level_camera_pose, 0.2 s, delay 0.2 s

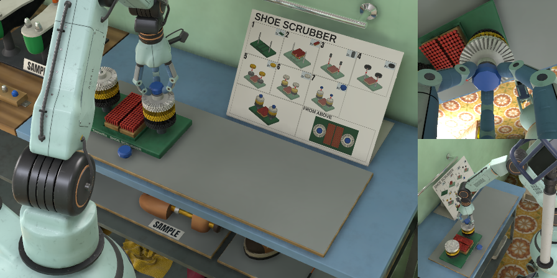R -172 1088 1386, 0 100 1, 9 1 -100, 31, tips 0 -23 147, 19 11 146, -21 12 146. Base. Camera 1274, -3 68 74, 100 4 0
R457772597500600501509501400031t500500500i500500500m500500500 B500500500

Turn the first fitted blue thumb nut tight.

R457772596500600501511501401029t500498500i501501500m499500500
